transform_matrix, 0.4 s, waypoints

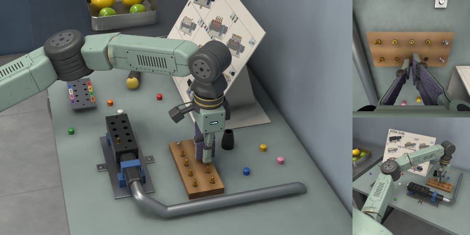R 833 -125 41, 0 0 -100, -2 100 0, 5. Camera 521 -1103 905, 19 78 -60, 97 -24 0
matrix: -1.000 -0.015 0.002 0.833 -0.015 1.000 0.005 -0.125 -0.002 0.005 -1.000 0.041; gripper: 0.005

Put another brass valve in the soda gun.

matrix: -1.000 -0.015 0.002 0.828 -0.015 1.000 0.005 -0.123 -0.002 0.005 -1.000 0.074; gripper: 0.000
